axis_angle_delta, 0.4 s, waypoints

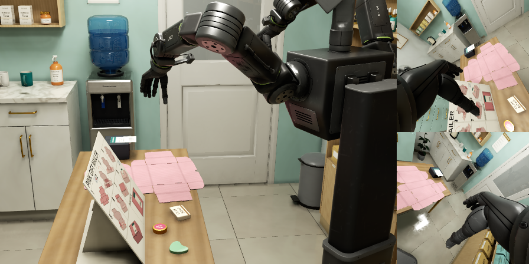R 340 60 517, 0 0 -100, 100 0 0, 81, tips 13 -10 103, 18 89 104, 3 90 105, -11 90 102, -24 88 86. L 358 443 414, 0 0 -100, -100 0 0, 81, tips 13 10 103, 18 -89 104, 3 -90 105, -11 -90 102, -24 -88 86. Base. Camera -902 1005 768, 83 -46 -32, -49 -87 1

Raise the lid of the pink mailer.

right position: 0.4 -0.4 -0.1; rotation: 0.75 0.65 -0.08 0.3
left position: 0.3 -0.4 0.0; rotation: 0.80 0.60 -0.02 0.2
base: 2.8 -2.8 5.9
